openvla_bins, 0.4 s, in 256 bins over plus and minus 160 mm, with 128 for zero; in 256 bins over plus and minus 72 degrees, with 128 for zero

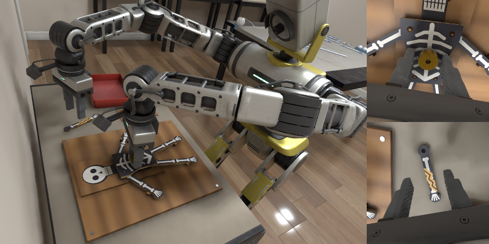R -307 -35 685, -18 79 59, -77 -48 41, 45. L -121 86 606, -18 79 59, -38 -61 69, 38. Base. Camera 483, 18 -79 -59

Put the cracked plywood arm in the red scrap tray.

129 138 141 128 128 128 78 128 128 128 143 63 79 88 128 128 128
